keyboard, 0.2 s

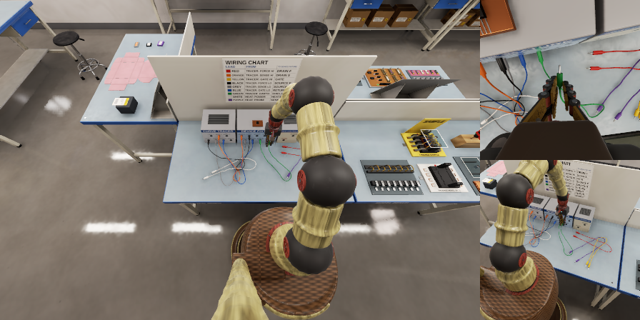R 193 953 599, 1 100 0, 99 0 -14, 11. Base. Head 0 63. Camera 1084, 0 90 45, 100 0 0

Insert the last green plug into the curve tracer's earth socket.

> a48 r1 s5 q2 x11
